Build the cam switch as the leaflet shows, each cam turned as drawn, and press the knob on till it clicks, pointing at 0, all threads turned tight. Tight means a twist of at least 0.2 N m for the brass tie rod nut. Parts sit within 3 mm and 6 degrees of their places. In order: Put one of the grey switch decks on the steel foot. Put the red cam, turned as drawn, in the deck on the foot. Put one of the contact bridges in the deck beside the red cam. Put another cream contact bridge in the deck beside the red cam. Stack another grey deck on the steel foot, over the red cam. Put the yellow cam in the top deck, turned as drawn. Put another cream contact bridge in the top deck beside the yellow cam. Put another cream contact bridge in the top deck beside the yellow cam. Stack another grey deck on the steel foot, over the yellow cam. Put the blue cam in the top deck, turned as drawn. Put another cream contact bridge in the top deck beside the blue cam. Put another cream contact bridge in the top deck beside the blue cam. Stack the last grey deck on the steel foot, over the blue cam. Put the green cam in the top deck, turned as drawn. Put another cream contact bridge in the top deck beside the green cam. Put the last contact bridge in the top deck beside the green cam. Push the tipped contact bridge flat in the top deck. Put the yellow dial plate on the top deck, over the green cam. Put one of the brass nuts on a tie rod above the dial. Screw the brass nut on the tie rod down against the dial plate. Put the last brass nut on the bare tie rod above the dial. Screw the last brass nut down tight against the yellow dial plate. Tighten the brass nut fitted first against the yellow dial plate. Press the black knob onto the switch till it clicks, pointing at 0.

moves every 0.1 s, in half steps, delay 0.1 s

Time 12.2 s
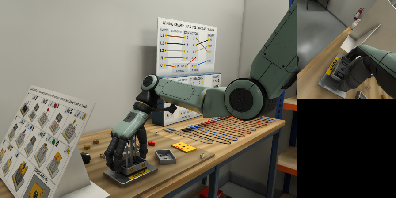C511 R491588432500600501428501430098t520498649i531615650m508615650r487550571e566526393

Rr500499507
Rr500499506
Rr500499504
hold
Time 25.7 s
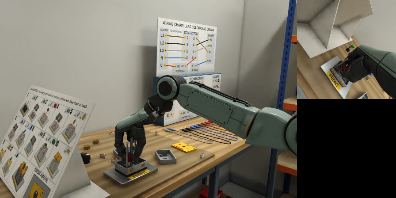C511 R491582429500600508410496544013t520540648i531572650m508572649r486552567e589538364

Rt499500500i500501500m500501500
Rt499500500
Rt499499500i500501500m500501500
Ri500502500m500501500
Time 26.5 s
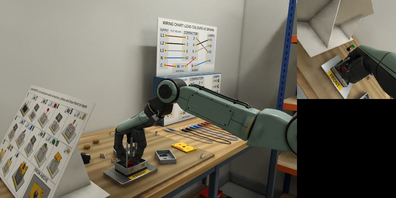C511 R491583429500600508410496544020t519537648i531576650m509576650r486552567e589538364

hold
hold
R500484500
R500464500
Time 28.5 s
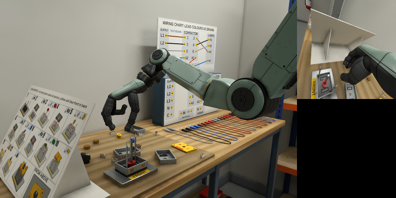C511 R481561442493598480401491491031t519531648i531582650m509581650r487549580e567525396

R484514523489476499500
R485514520491478500500
R487514516491482500500
R489514512492486498500
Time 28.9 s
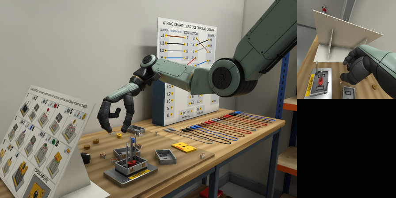C511 R477565447499595469405489471031t519531648i531582650m509581650r487549580e557511412

R493512510496488500500
R497508505
R499502502500498500500
hold
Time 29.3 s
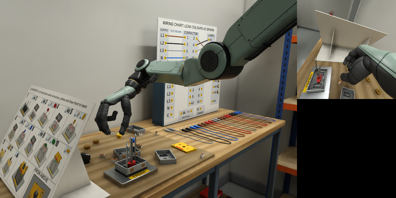C511 R476567449501594466407489465031t519531648i531582650m509581650r487549580e554505416

hold
R500502500
R500510500e501512498
R500524500e501526498
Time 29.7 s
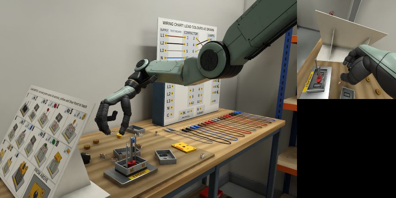C511 R476567449502594466407489465031t519531648i531582650m509581650r487549580e553506416

R501540498e501538498
R500550500e499540502
R500552500e499542502
R500546500e500542500
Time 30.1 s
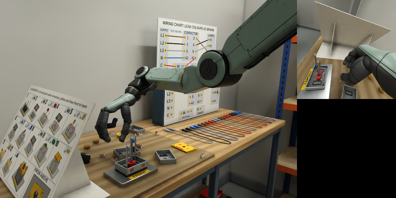C511 R476575449502594466407489465031t519531648i531582650m509581650r487549580e553512416

R500540500e500542500
R500540500e500542500
R500534500e501544498
R500520500e504536497
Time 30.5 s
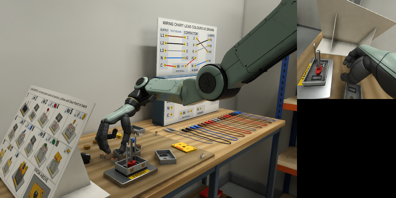C511 R476585449502594466407489465031t519531648i531582650m509581650r487549580e553521416

hold
hold
hold
hold
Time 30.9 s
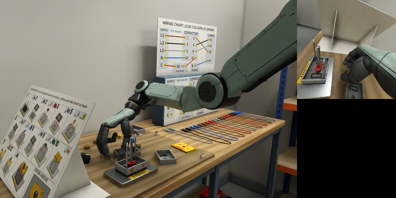C511 R476587449502594466407489465031t519531648i531582650m509581650r487549580e553526416

hold
R499510502500502500500
R501518503
R502520501499502497500
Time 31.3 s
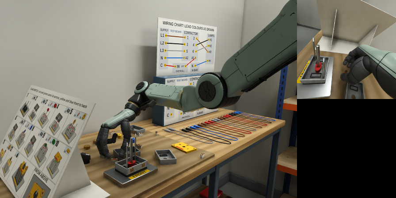C511 R476589449501594466407489465031t519531648i531582650m509581650r487549580e553526416

R500516500
R498510499500500500500
hold
hold
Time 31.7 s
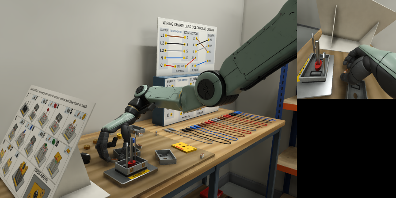C511 R476592449502594465407489466031t519531648i531582650m509581650r487549580e553524417

Rt500502500i500498500m500498500
Rt500505500i500495500m500495500
Ri500495500
Rt500504500i500495500m500495500
Rt500501500i500499500m500499500r500500499
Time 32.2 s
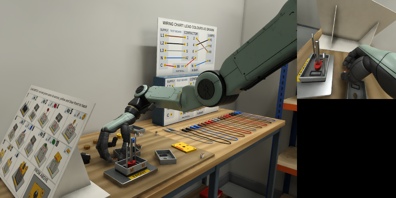C511 R476592449502594466407489466023t519535648i531577650m509577650r487549580e553524417

Ri500499500r500500498
Rt500502500i500499500m499499500
Rr500500498
R500498500
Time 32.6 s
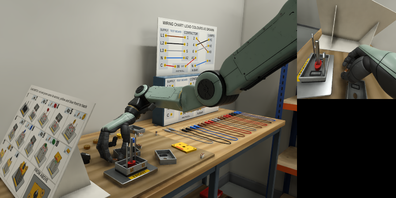C511 R476592449502594466407489466021t519536649i531575650m508576650r487549578e553524417

R500490500t500502499i500499499m500498499
R502480501
R502476501i500499500
R501476498t500502500
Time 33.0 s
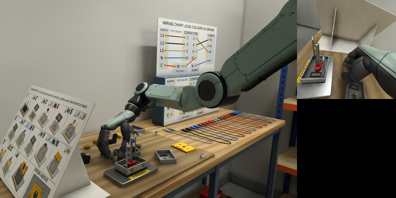C511 R476589449502594466407489466019t520537648i531574649m508576650r487549577e553525417

R501486498
R500496500
hold
hold
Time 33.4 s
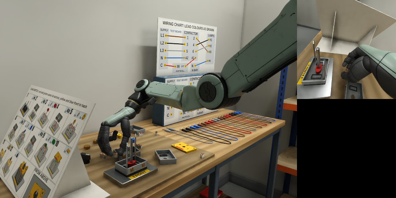C511 R476586449502594466407489466019t519537649i531573650m508576650r487549577e554526416

R502482496500504500500
R503464495500506500500
R506454488500512500500
R509452482500516500500
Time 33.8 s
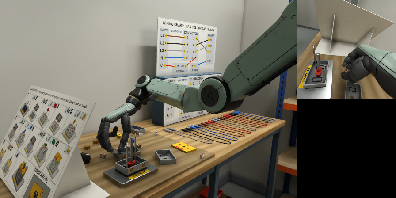C511 R476581448501594466405489469019t520537649i531573650m508576650r487549577e555528414

R512452477500520500500
R513454475498524499500
R515456472498526499500
R518454469497530501500
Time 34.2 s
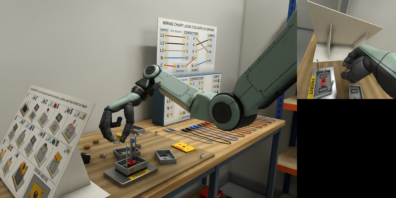C511 R479571443495594467402490485019t520537649i531573650m508576650r487549577e561538406

R520454465497534501500
R519456463498534499500
R519458463500534500500
R519464463500534500500
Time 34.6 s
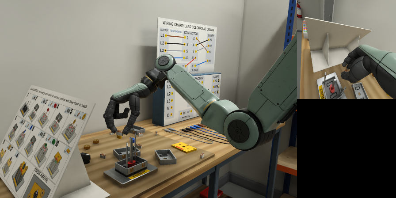C511 R483560436486594469401489511019t520537649i531573650m508576650r487549577e568546396

R517470462498534499500
R516482463498532499500
R516496468498530499500
R512514477500522500500
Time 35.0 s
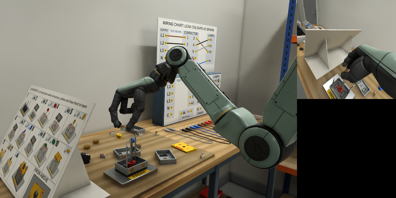C511 R487555427478594473408489538019t520537649i531573650m508576650r487549577e576554382

R506528488500512500500
R503526495500506500500
R501514498
hold
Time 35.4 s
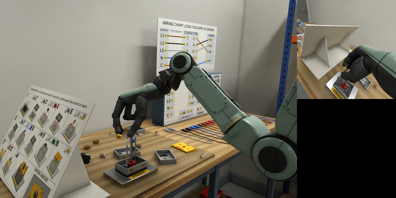C511 R488560426476594475411489544019t520537649i531573650m508576650r487549577e580556377

hold
R500502500
R502512501501500498500
R503526499502500496500
R501542498
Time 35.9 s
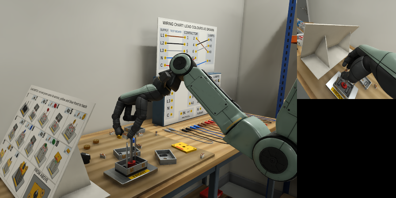C511 R488562426477594476411490544019t520537649i531573650m508576650r487549577e581556376

R500554500
R500560500
R500560500
R501554498
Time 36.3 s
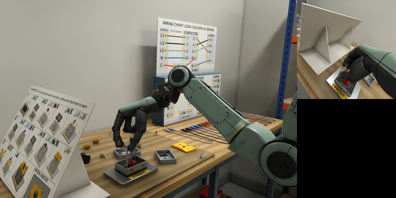C511 R488574425478594476411490544019t520537649i531573650m508576650r487549577e584557372

R501542498
R501530498
R500518500
R500508500
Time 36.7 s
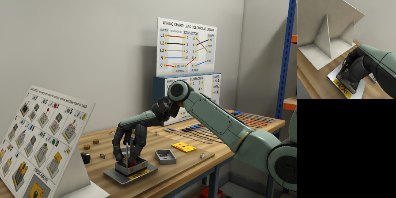C511 R488582425478594476411490544019t520537649i531573650m508576650r487549577e586558370

hold
R500500500
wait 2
R500500500499498502500
R500500500498498504500
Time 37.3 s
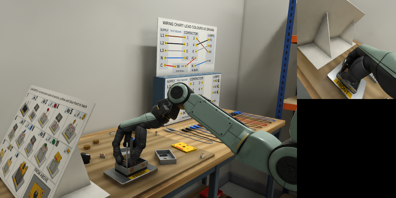C511 R488583425477594476411490544019t520537649i531573650m508576650r487549577e586558370

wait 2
R500500500
hold
Rt499501500
Rt500501500m500499500
Rt500499500m500501500
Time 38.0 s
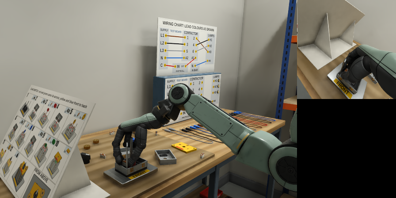C511 R488583425476594475411489543019t520537649i531573650m508576650r487549577e586558370

Ri500501500
Rt500498500i500502500m500501500
Rt500498500m500501500
Rt500496500i500503500m500502500
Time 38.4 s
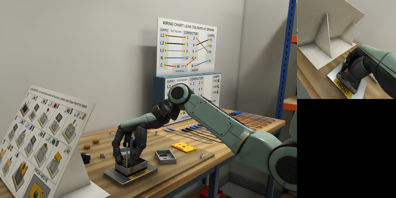C511 R488583425476594475411489543020t519536649i531574650m508577650r487549577e586558370

hold
Rt500496500
Rt500496501
Rt500495501
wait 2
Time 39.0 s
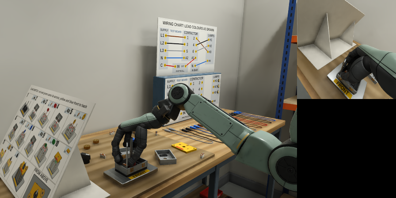C511 R488582425476594475411489543024t519535648i531577650m508579650r487549577e586558370

R501482498t500495501
R501460498t500494501
R499436502t500499500i500501500r500500501
R501420503t500502500r500500502
